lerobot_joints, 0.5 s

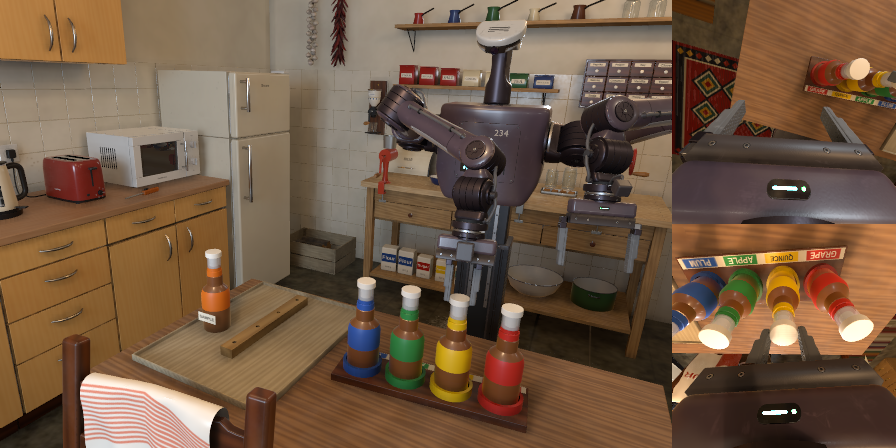R joints 108 -5 -119 65 -63 17 -22, 598 50 234, 23 2 -97, -9 100 0, 39. L joints 133 56 -124 114 -77 9 -26, 489 279 315, 24 4 -97, 17 -99 0, 110. Torso joints 774. Base. Camera 1487 193 646, -86 -41 -29, -44 90 3
{"right_j1.pos": 108.2, "right_j2.pos": -5.2, "right_j3.pos": -119.2, "right_j4.pos": 64.6, "right_j5.pos": -63.4, "right_j6.pos": 16.9, "right_j7.pos": -22.4, "right_grip.pos": 35, "left_j1.pos": 132.6, "left_j2.pos": 55.8, "left_j3.pos": -124.2, "left_j4.pos": 114.1, "left_j5.pos": -76.7, "left_j6.pos": 8.8, "left_j7.pos": -25.8, "left_grip.pos": 100, "t1.pos": 774.0, "forward.pos": 0.0, "left.pos": 0.0, "turn_left.pos": 0.0}

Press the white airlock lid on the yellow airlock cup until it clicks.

{"right_j1.pos": 105.6, "right_j2.pos": -7.3, "right_j3.pos": -120.9, "right_j4.pos": 60.2, "right_j5.pos": -62.9, "right_j6.pos": 18.5, "right_j7.pos": -24.0, "right_grip.pos": 25, "left_j1.pos": 132.1, "left_j2.pos": 55.2, "left_j3.pos": -124.4, "left_j4.pos": 113.0, "left_j5.pos": -76.4, "left_j6.pos": 9.0, "left_j7.pos": -26.4, "left_grip.pos": 100, "t1.pos": 773.3, "forward.pos": 0.0, "left.pos": 0.0, "turn_left.pos": 0.0}
